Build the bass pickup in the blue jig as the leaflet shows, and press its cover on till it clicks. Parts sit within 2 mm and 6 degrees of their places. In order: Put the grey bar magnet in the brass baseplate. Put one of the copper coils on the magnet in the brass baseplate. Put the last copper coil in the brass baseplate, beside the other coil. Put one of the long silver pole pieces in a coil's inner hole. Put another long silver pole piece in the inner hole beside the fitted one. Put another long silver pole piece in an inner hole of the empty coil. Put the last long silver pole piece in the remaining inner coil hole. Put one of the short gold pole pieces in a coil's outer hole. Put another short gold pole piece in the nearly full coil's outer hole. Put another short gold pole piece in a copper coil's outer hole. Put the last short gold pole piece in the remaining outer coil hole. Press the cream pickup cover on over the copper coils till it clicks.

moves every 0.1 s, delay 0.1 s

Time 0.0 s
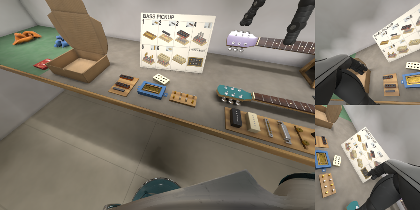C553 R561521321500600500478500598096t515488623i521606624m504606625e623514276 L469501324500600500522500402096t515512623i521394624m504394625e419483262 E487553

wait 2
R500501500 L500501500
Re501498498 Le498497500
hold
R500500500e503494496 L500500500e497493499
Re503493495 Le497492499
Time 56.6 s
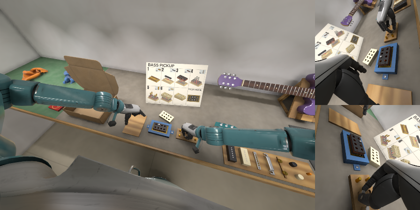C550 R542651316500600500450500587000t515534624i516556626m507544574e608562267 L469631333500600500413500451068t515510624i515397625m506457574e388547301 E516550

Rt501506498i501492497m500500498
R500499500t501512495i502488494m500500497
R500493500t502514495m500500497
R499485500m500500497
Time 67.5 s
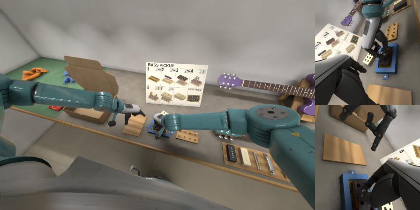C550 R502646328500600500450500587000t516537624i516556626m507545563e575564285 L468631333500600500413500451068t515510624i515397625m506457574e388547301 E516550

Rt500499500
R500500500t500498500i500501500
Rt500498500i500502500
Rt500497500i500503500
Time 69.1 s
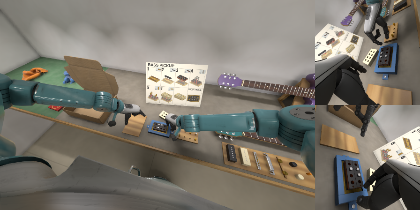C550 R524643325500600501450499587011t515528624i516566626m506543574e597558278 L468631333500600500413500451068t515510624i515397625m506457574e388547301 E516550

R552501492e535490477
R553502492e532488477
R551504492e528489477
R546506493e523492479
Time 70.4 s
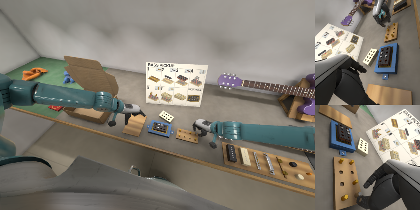C550 R559648319500600500450500587011t515528624i516566626m506543574e615555263 L469631333500600500413500451068t515510624i515397625m506457574e388547301 E516550

R500508500t500504500i500495500
Rt500504500i500494500
R500502500i500494500
Rt500503500i501494500
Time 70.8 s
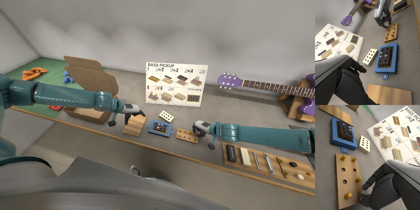C550 R559651319500600500451500587003t516533624i516559626m506543574e615556263 L469631333500600500413500451068t515510624i515397625m506457574e388547301 E516550

Rt500503501i501494500
Rt499501501i500497500
Rt500504499i501494498
Rt501509496i502490495m501500497
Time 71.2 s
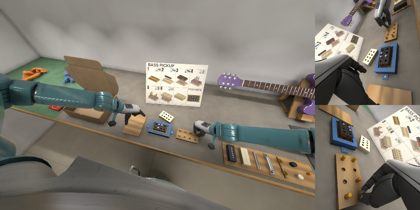C550 R559651319500600500451500587001t515534625i516555627m506543574e615556263 L469631333500600500413500451068t515510624i515397625m506457574e388547301 E516550

R500499500t501513495i502487494
R500492500m500500497
R498483500t501513496i502487496m500500497
R487474501m500500497
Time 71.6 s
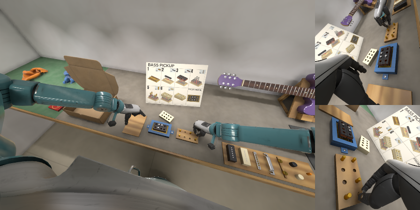C550 R559649319500600500451500587000t515535624i516554625m506544571e615554263 L468631332500600500413500451068t515510624i515397625m506457574e388547301 E516550

R474471504t502513496m500500497
R460480506
R450493508m500500497e473504526
R445500508e466510529
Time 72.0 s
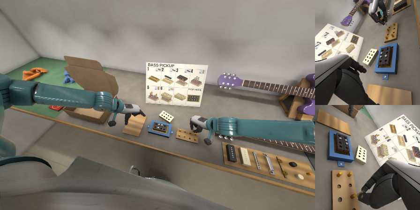C550 R547639321500600500451500587000t515535624i516554626m506544567e609552270 L468631333500600500413500451068t515510624i515397625m506457574e388547301 E516550

R444500509e463511527
R444500508m500501498e461512524
R445499508e459510522
R448500507e460509518
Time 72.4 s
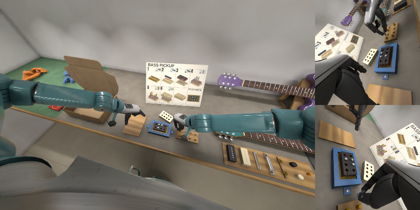C550 R523640325500600500451500587000t515535624i516554626m506544564e592556281 L469631333500600500413500451068t515510624i515397625m506457574e388547301 E516550

R454501506e463509514
R469504504
R483508502
R494506501
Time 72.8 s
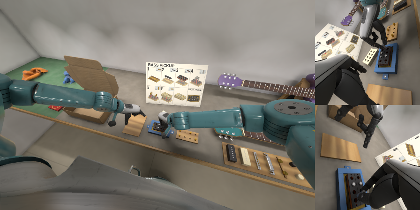C550 R507641327500600500451500587000t515535624i516554626m506545564e581560285 L469631332500600500413500451068t515510624i515397625m506457574e388547301 E516550

hold
hold
hold
R500501501
R499502501
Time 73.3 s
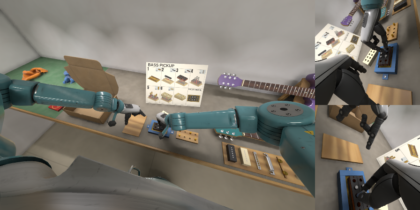C550 R506642327500600500451500587000t515535624i516554626m506545564e580561285 L469631333500600500413500451068t515510624i515397625m506457574e388547301 E516550

R499502501
R500502500
R500502500
R500503500
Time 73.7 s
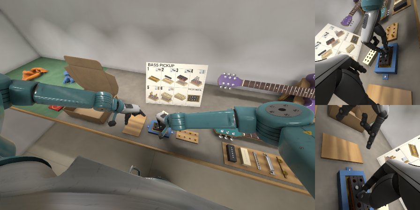C550 R506643327500600500451500587000t515535624i516554626m506545564e580561285 L469631332500600500413500451068t515510624i515397625m506457574e388547301 E516550

R500503500
R500503500
hold
hold
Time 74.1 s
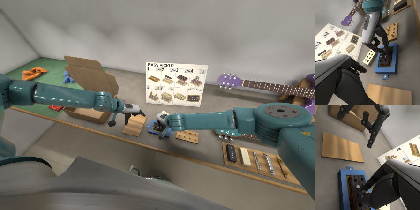C550 R506644327500600500451500587000t515535624i516554626m506545564e579562285 L468631332500600500413500451068t515510624i515397625m506457574e388547301 E516550

hold
R500502500t503513496m500500499
R500504500
R500504499
R501504499t502510497i502490496
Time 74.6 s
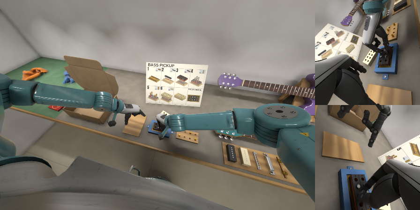C550 R506645327500600500451500587000t516535624i516554626m506545563e579563284 L468631332500600500413500451068t515510624i515397625m506457574e388547301 E516550

Rt500503499i500497499
Rt500499500i500501500
Rt500499500i500501500
Rt500498500i500501500
